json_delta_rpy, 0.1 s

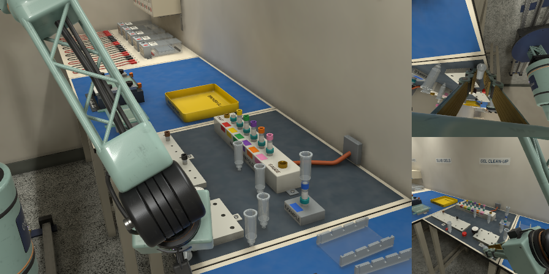R 482 -507 29, 23 64 -73, -94 33 -1, 22. Base. Camera 307 -1204 600, 29 85 -44, 93 -35 -7

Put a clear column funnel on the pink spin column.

{"arm": {"position": {"x": 0.7, "y": 0.3, "z": 4.5}, "grip": 0.10}}
